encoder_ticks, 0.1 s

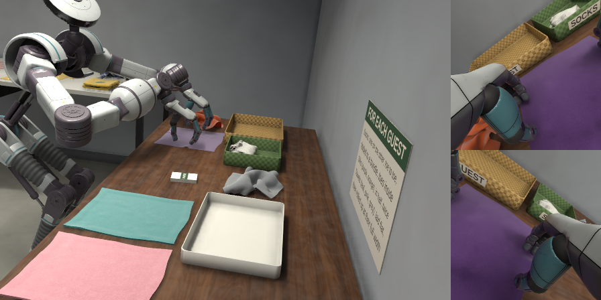R joints 102 46 -68 122 44 -90 69, 712 -113 835, -1 0 -100, 100 -1 -1, 54, tips 22 21 153, 30 95 155, 6 95 154. L joints 98 44 -62 121 43 -91 64, 721 113 837, -1 0 -100, -100 1 1, 54, tips 21 -20 153, 30 -95 154, 6 -95 155. Torso joints 290. Base. Camera 1075 -1801 1402, -10 94 -33, 99 14 9
3214,2573,1275,3439,2552,1028,2828,54,22,21,153,30,95,155,6,95,154,3165,2552,1342,3423,2538,1007,2776,54,21,-20,153,30,-95,154,6,-95,155,290,0,0,2048

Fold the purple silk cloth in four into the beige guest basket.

3209,2574,1274,3440,2546,1031,2829,54,22,21,153,30,96,155,6,95,155,3159,2553,1340,3423,2531,1012,2777,54,21,-20,153,30,-95,154,5,-95,154,290,0,0,2048
